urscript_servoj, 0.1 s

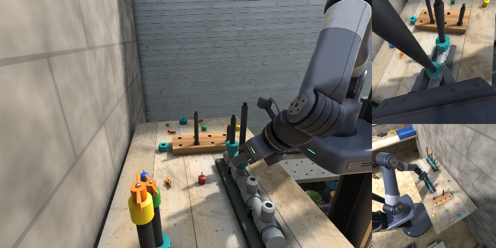R joints -45 45 92 -45 65 -47, 448 187 98, 33 -58 -75, -87 -50 1, 37. Torso joints 514. Base. Camera 628 636 401, -7 -92 -39, -99 10 -4
servoj([-0.7851, 0.7794, 1.5996, -0.7832, 1.1410, -0.8283])
rq_move(170)
set_torso([0.514])
set_base([0.000, 0.000, 0.0000])

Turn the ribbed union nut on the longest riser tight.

servoj([-0.7403, 0.8695, 1.4162, -0.6161, 1.3534, -0.7072])
rq_move(190)
